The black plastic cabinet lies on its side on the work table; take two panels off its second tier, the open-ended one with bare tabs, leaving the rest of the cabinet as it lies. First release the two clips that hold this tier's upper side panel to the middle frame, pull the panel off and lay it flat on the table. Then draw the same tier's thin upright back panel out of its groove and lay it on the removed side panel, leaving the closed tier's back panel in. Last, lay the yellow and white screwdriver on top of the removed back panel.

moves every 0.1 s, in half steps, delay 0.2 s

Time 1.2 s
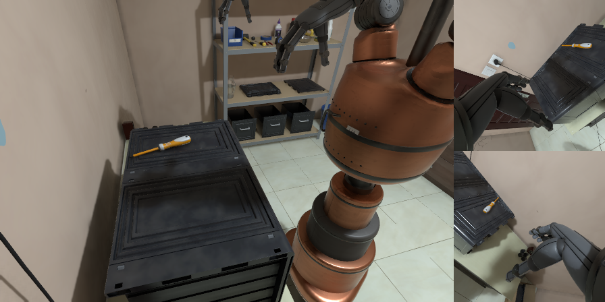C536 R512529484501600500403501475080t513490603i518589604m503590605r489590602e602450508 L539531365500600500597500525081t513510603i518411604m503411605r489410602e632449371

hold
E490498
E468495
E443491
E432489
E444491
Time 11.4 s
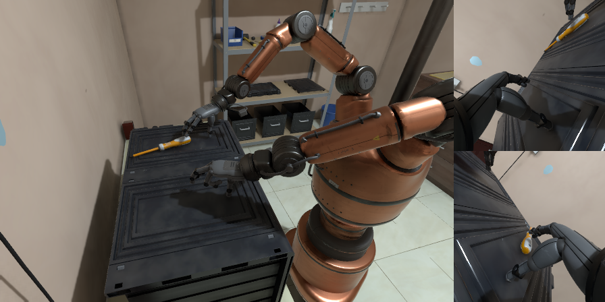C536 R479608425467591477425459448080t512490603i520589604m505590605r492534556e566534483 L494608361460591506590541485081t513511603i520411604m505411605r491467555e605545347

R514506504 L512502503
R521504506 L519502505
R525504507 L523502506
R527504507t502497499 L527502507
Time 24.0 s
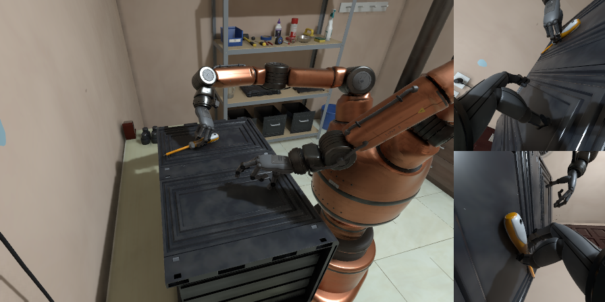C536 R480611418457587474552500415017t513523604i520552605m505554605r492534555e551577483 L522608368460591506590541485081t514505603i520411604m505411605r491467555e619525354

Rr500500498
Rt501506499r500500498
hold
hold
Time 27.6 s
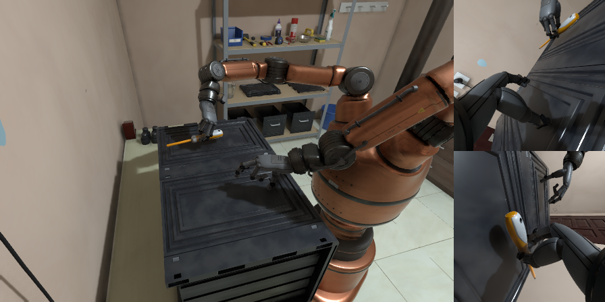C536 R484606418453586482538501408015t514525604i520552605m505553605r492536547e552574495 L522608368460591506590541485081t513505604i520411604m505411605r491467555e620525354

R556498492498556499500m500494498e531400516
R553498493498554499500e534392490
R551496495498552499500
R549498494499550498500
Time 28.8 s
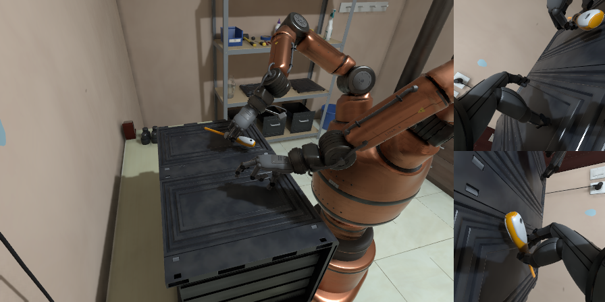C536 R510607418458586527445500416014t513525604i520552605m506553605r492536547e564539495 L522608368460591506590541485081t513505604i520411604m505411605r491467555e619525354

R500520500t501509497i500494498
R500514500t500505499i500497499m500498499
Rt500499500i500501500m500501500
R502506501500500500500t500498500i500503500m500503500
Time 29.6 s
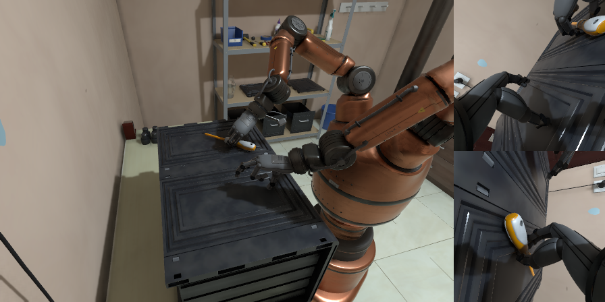C536 R510611418458586528444499417019t513522605i519552604m506556605r492536547e563541494 L522608368460591506590541485081t513505604i520411604m505411605r491467555e619525354

Ri501514500r500499505
Ri502509500r500499504 Lt501501499
Rt500501500i502505501r500500503
Ri502502501
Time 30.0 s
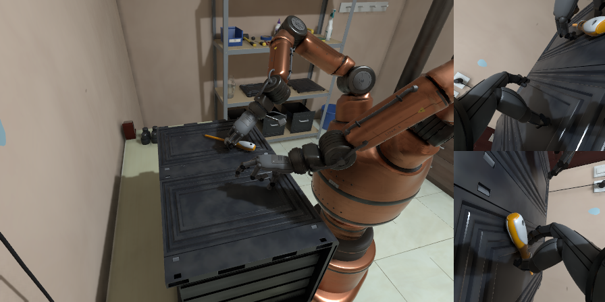C536 R510611418458586528444499417042t513512604i519569604m506565605r492534552e563541495 L522608368460591506590541485081t513505604i520411604m505411605r491467555e619525354

Ri502500501
Ri502499501
Ri502498500
Ri502497500
Ri502496500
Ri502495500 Lt499500500
Ri501494500
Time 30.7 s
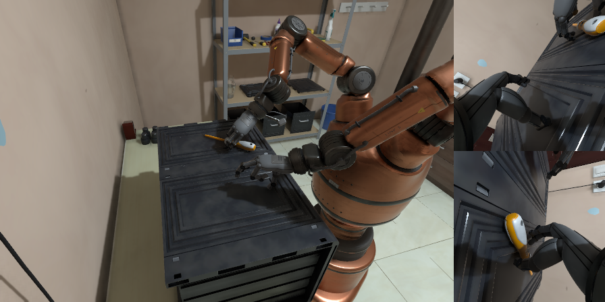C536 R510611418458586527444499417042t513513604i520571605m506566605r492534555e563541495 L522608368460591506590541485081t514506603i520411604m505411605r491467555e619525354

Ri501494500
Ri501494500
Ri501494500
hold
Ri500495500
Ri500495500
hold
hold
Lt499500500
hold
Ri500498500
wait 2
Ri501499500
hold
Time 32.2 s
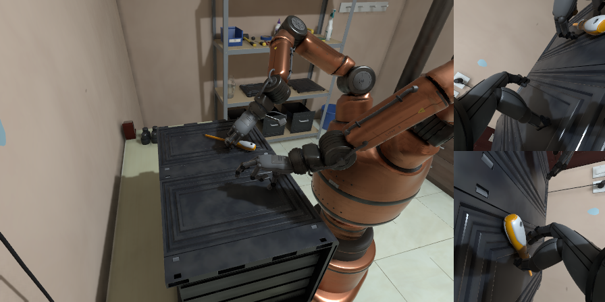C536 R510611418458586527444499417039t513513604i520564605m506566605r492534555e563541494 L522608368460591506590541485081t513505603i520411604m505411605r491467555e619525354

hold
Ri501499500
hold
Ri501500500
hold
hold
Lt501500500
hold
Ri500501500
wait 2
Lt500501500
Lt499504501
hold
Lt499504500
Lt499505499
hold
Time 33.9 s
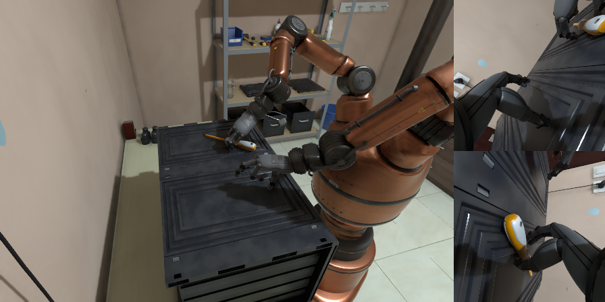C536 R510611418458586527445499417039t513513604i520565605m506566605r492534555e563541495 L522608368460591506590541485081t513507604i520411604m505411605r491467555e619525354

Lt500505498
hold
R499492502i501501500 L500496500
R499470502 L500486500
R499448504504498501500 L500474500t500499500
R502440515507492506500 L502464501t500498501
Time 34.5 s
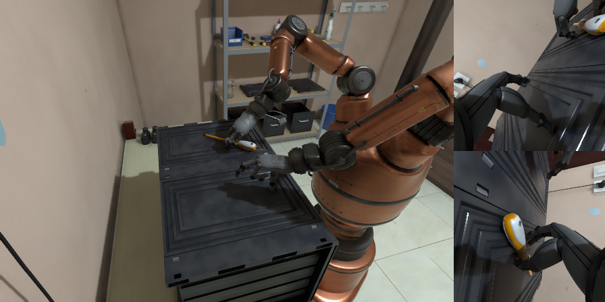C536 R510610418458587528444500417040t513513604i520566605m506566605r492534555e563541495 L522608368460591506590541485081t513513602i520411604m505411605r491467555e620525354

R506456533513480514500i499500500 L502460501
R506484555523468523500e531474546 L499458504502498501500
R506502572530462527500e533478554 L498460508502494499500t500499500m500501500
R507508576534458530500 L498466516503490497500t500499500
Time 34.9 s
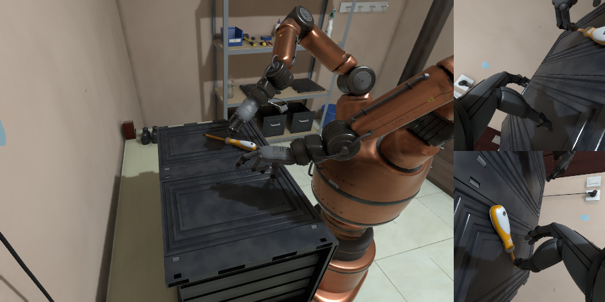C536 R510600423449581529453502412040t513513604i520566605m506566605r492534555e568534498 L523601368460591506590541485081t513511603i520411604m505411605r491467555e623522355

R507508576534458530500 L500474525505484495500t500497501i500502501m500502500
R506510578532458529500 L500488533506478491500t500498501
R506512578532458529500 L498496541508474492500t500495501i500504501
R506512578532458529500 L495500542508470492500t500487503i500508502m500506501r500499498
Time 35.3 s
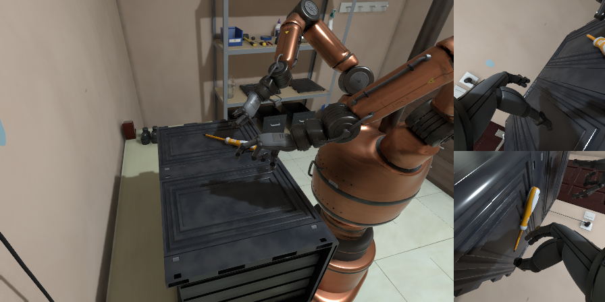C536 R511601439425560527480518404040t513513604i520566605m506566605r492534555e576529509 L522594372462592506592538495081t513509603i520412605m505412605r491467555e625517361

R506510578532458529500e536516574 L495504542509470490500t500494502i500503501m500504501r501500500
R504510580534458530500e537534588 L497504543509470490500t500481502i500509501m500512500r500500498
R503510582533458531500e540546593 L497502543509470490500t500500499i500499500m500501500r500500501
R503510582531458531500e547558595 L497502543509470490500t500484501i500507501m500507500r500500499
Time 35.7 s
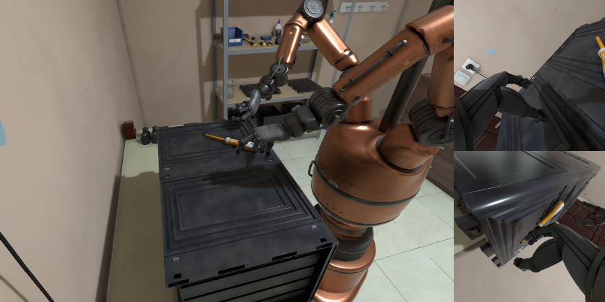C536 R512603455408538511505539408040t513513604i520566605m506566605r492534555e584529523 L522595380468595504593531517071t513500606i520417606m505417606r492466555e620512378

R503508583531458531500e555562591 L497502543508470492500t500510499i500496499m500500499r500500501
R501508583531460531500e559552575 L497502543508468492500t500494500i500504500m500508499r500500499
R501508581533460531500 L495500542509468490500t500510497i500497498m500499499r500500501
R500512579534458530500 L495502544509470490500t500506498i500500499m500498500
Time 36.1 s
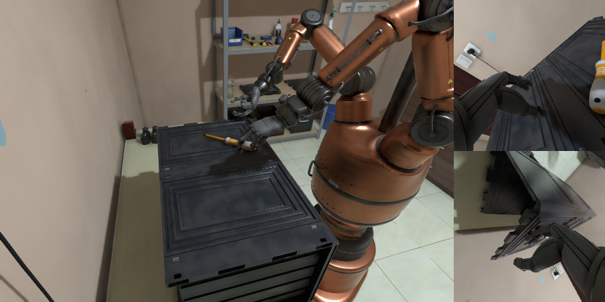C536 R512604471402516487520562424040t513513604i520566605m506566605r492534555e594540542 L521596389474596504589523540060t513494607i520421607m505423605r492466554e616510401

R495514565534456530500t500499500m500501500 L495500544508470492500t500506498i500500499m500498500
R491518543534458530500 L496500540506470491500t500499500m500502500
R485522517533458531500t500497500i500503500m500503500 L496502538506472491500t501484500i500507501m500511499r500500498
R480526491532458529500 L497504536508474492500t500494500i500502500m500503500r500500501
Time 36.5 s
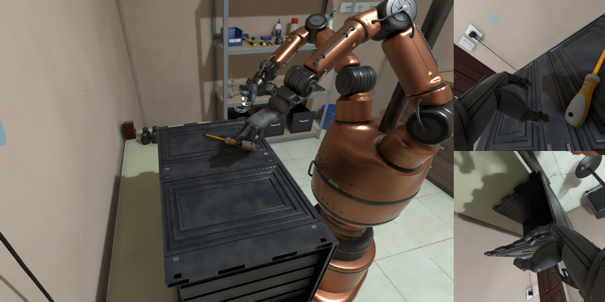C536 R512606485409501459524582449040t513513604i520566605m506566605r492534555e604546551 L520596399479598505579513560065t513499605i520421606m505422605r492466555e614520434

R474530472532458529500t500495500i500505500m500504500 L498504532508476494500t501484499i500508500m500507499r500500498
R470532463534458530500 L499504529506478493500t499507499i500500499m500496500r500500501
R472532464532460527500t500496500i500504500m500504500 L498504524506482493500t499507499i500500499m500497500
R478526467527466524500t500497500 L499502520505484495500t499509500m500496501
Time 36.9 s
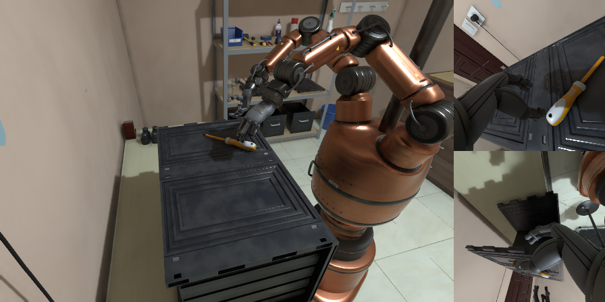C536 R508612482427496432516596477047t513509604i520570605m506569605r492534555e597548549 L520597406484598507566506575045t513486605i520428606m505430605r492466554e613535452

R482520473522472520500t500497500m500503500 L500500516503486495500
R487514480517480515500 L500500515503490497500
R491508487510488509500 L500500508502494499500
hold
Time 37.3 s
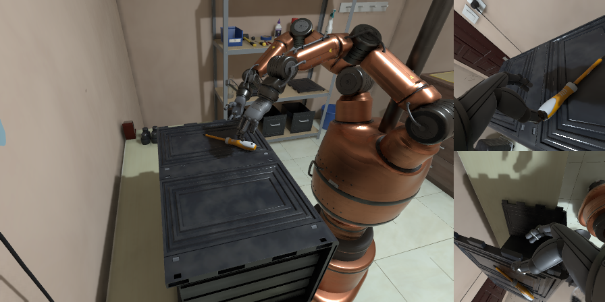C536 R504617475446499416503600497054t512506604i520573605m506573605r492534555e586549543 L520598411487599508557501582057t512495605i520426605m505426605r492466555e612542457

hold
R502500501
hold
Ri500501500
Rt500496501i500505501m499503501r500499504
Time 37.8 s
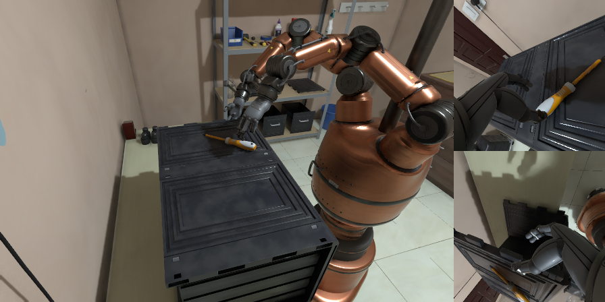C536 R503618474449500414500600500055t512505604i520573605m506574605r492534555e584549541 L520598412487599509556500583057t512495605i520426605m505426605r492466555e611543457

Rt500491501i499511501m499508501r499501521
Rt500487499i498513499m498513500r498523542
Rt500489498i498510498m498513499r498546543
Rr499554525
Rr500534506
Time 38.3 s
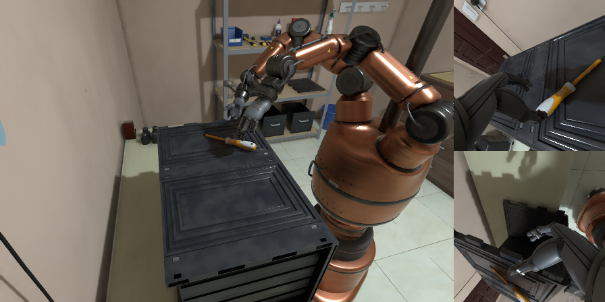C536 R503618474449500414500600500073t512497605i519584606m505581606r491534577e584549541 L520598412487599509556500583057t512495605i520426605m505426605r492466555e611543457

Rr500518498
Rr500507499
hold
hold
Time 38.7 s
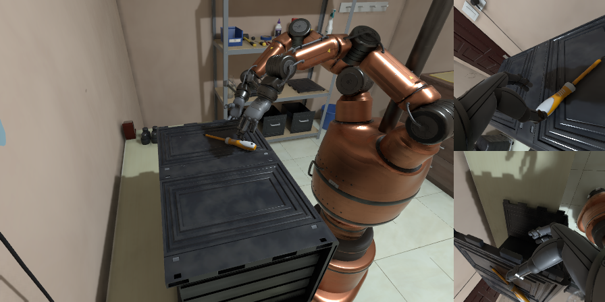C536 R503618474449500414500600500080t512490603i517586605m503589605r490585603e584549541 L520598412487599509556500583057t512495605i520426605m505426605r492466555e611543457

hold
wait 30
L504512499500494500500
L509524498499490498500i500502501
L509530498499490498500t501495500i500504501m500503500r500500499
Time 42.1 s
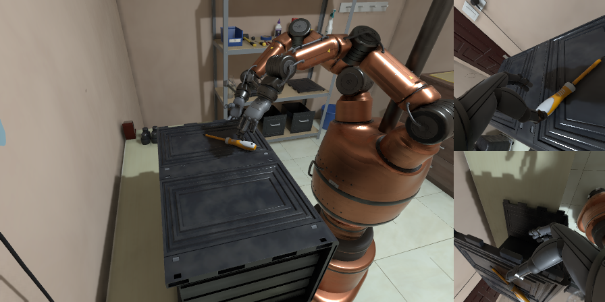C536 R503618474449500414500600500080t512490603i518587605m503589605r490590602e584549541 L520598412487599509556500583057t512495605i520426605m505426605r492466555e611543457

L506530500500492500500t500497500i500503500r500500501
L504530499t500497500m500502500r500500499
L502528499i500501500m500503500r500500501
L502528499t500496500i500501500r500500499
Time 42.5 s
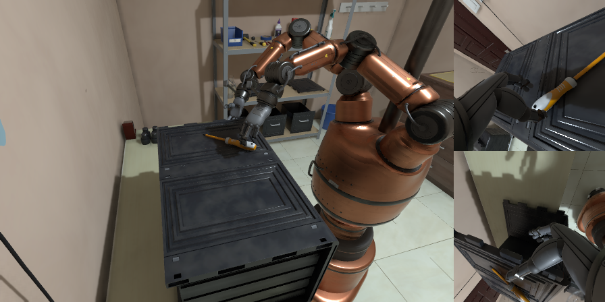C536 R503618474449500414500600500080t512490603i518587605m503589605r490590602e584549541 L521604411487599507550500587052t513492605i520429606m505428605r492466555e611548459

L500524500t500501500m500501500r500500501
L500514500t500496500i500503500m500502500r500500499
Lt500501500i501500500m500500499r500500501
Lm500500499
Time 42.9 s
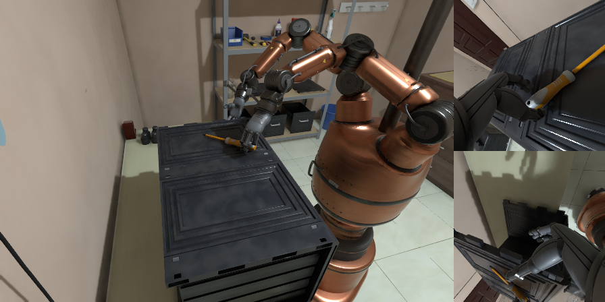C536 R503618474449500414500600500080t512490603i518587605m503589605r490590602e584549541 L521609411487599507550500587048t513490605i519430605m505430605r492466555e610550460

Lt500496500i500505500m500505500
L500500500i500505500m500505501
Li500505500
Lt500496500i500505500m500505500
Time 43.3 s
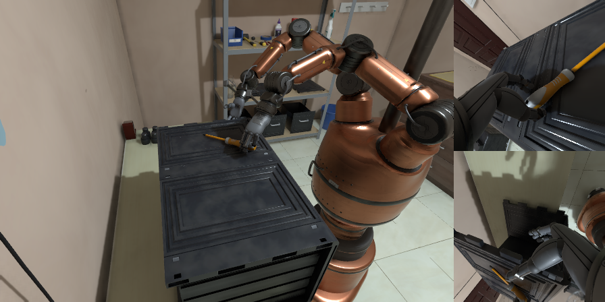C536 R503618474449500414500600500080t512490603i518587605m503589605r490590602e584549541 L521610411487599507550500587044t513489605i520433605m505433605r492466556e610550460

Lt500496500i500505500m500506500
Lt500496500i500505500m500506500
Lt500495500i500506500m500505500
Lt500495500i500506500m500506500
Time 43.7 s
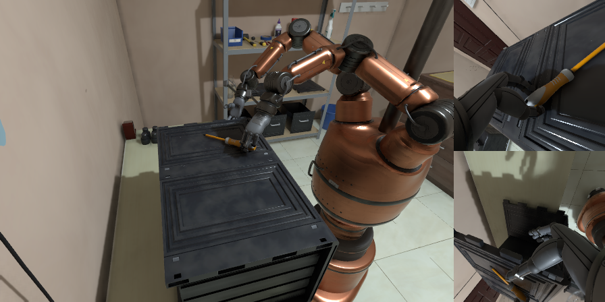C536 R503618474449500414500600500080t512490603i518587605m503589605r490590602e584549541 L521610411487599507550500587033t513484605i520439605m505439606r492466556e610550460

Lt500495500i500506500m500506500
Lt500497499i500501499m500501499
Lt500492498i499502499m500502498r500500498
hold
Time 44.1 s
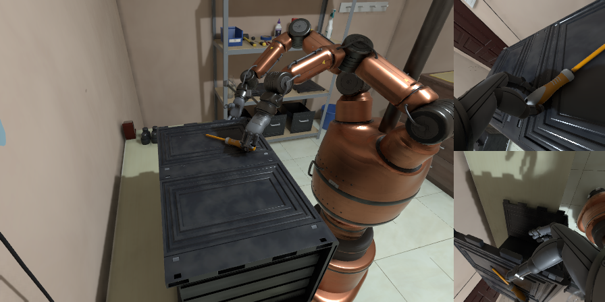C536 R503618474449500414500600500080t512490603i518587605m503589605r490590602e584549541 L521610411487599507550500587026t513482605i520444606m505444606r492466556e610550460

Li499504500m500504499r500500497
Lt501493499i500505499
hold
Lr500500498
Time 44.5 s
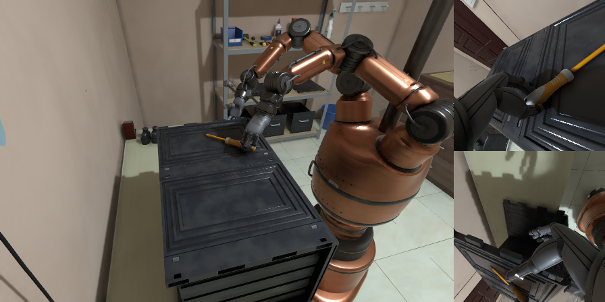C536 R503618474449500414500600500080t512490603i518587605m503589605r490590602e584549541 L521610411487599507550500587026t512481604i520443606m505443605r492466553e610550460

hold
hold
Lr500499498
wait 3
Lt502486497i499506499m500506498
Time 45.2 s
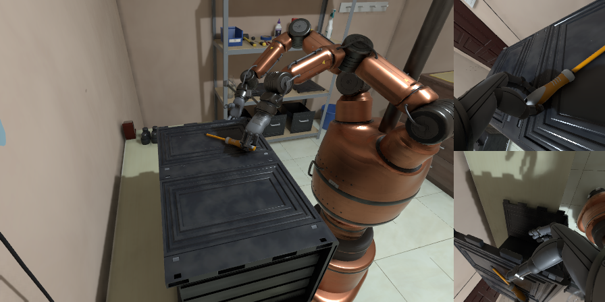C536 R503618474449500414500600500080t512490603i518587605m503589605r490590602e584549541 L521610411487599507550500587025t512482605i520444605m505443605r492465550e610550460

Lt502477493i498510497m500510496
Lt503472491i498513496m499513495r500499499
Lr500499498
Lt503474491i498514495
Lr500499498
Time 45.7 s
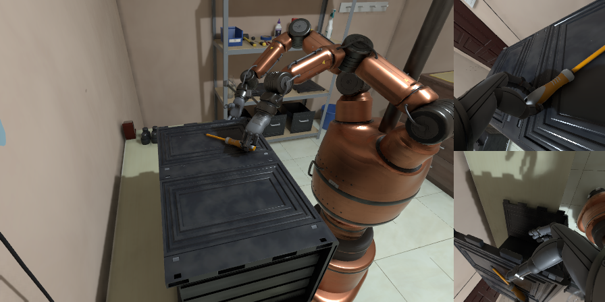C536 R503618474449500414500600500080t512490603i518587605m503589605r490590602e584549541 L521610411487599507550500587024t513480604i520444605m506443605r492465549e610550460

hold
hold
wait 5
Rt500514501i500491500m500490500r500491500 L502480499e503500503
Rt500516501i500488500m500487500r500488500 L502462494496502499500
